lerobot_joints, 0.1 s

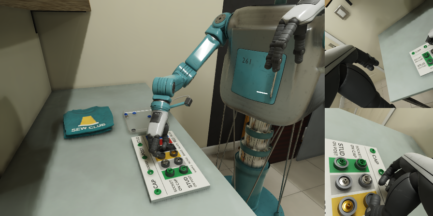R joints 49 8 -45 73 35 -61 12, 576 -6 35, -5 14 -99, 86 50 3, 12, tips 17 28 106, 18 66 108, 6 43 74. L joints 90 55 -48 136 77 -109 70, 398 222 349, 0 0 -100, -100 0 0, 96, tips 15 12 123, 21 -106 124, 4 -106 125. Torso joints 327. Base. Camera 866 431 429, -51 -76 -41, -83 56 0
{"right_j1.pos": 48.5, "right_j2.pos": 8.2, "right_j3.pos": -44.7, "right_j4.pos": 73.4, "right_j5.pos": 34.5, "right_j6.pos": -60.6, "right_j7.pos": 11.9, "right_grip.pos": 12, "right_thumb_x.pos": 17.2, "right_thumb_y.pos": 27.9, "right_thumb_z.pos": 106.0, "right_index_x.pos": 17.5, "right_index_y.pos": 66.5, "right_index_z.pos": 107.9, "right_middle_x.pos": 6.3, "right_middle_y.pos": 43.3, "right_middle_z.pos": 74.0, "left_j1.pos": 90.2, "left_j2.pos": 55.0, "left_j3.pos": -47.9, "left_j4.pos": 135.9, "left_j5.pos": 76.5, "left_j6.pos": -109.4, "left_j7.pos": 69.7, "left_grip.pos": 100, "left_thumb_x.pos": 15.2, "left_thumb_y.pos": 12.0, "left_thumb_z.pos": 123.1, "left_index_x.pos": 21.2, "left_index_y.pos": -105.7, "left_index_z.pos": 124.2, "left_middle_x.pos": 4.1, "left_middle_y.pos": -106.2, "left_middle_z.pos": 125.3, "t1.pos": 326.7, "forward.pos": 0.0, "left.pos": 0.0, "turn_left.pos": 0.0}

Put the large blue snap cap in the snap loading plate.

{"right_j1.pos": 43.9, "right_j2.pos": 15.7, "right_j3.pos": -42.1, "right_j4.pos": 83.7, "right_j5.pos": 33.2, "right_j6.pos": -63.7, "right_j7.pos": 15.8, "right_grip.pos": 12, "right_thumb_x.pos": 17.4, "right_thumb_y.pos": 27.5, "right_thumb_z.pos": 106.0, "right_index_x.pos": 17.2, "right_index_y.pos": 65.8, "right_index_z.pos": 107.7, "right_middle_x.pos": 6.3, "right_middle_y.pos": 43.4, "right_middle_z.pos": 74.3, "left_j1.pos": 90.2, "left_j2.pos": 55.0, "left_j3.pos": -47.9, "left_j4.pos": 135.9, "left_j5.pos": 76.5, "left_j6.pos": -109.4, "left_j7.pos": 69.7, "left_grip.pos": 100, "left_thumb_x.pos": 15.2, "left_thumb_y.pos": 12.0, "left_thumb_z.pos": 123.1, "left_index_x.pos": 21.2, "left_index_y.pos": -105.7, "left_index_z.pos": 124.2, "left_middle_x.pos": 4.1, "left_middle_y.pos": -106.2, "left_middle_z.pos": 125.3, "t1.pos": 326.7, "forward.pos": -0.1, "left.pos": 0.0, "turn_left.pos": 0.0}
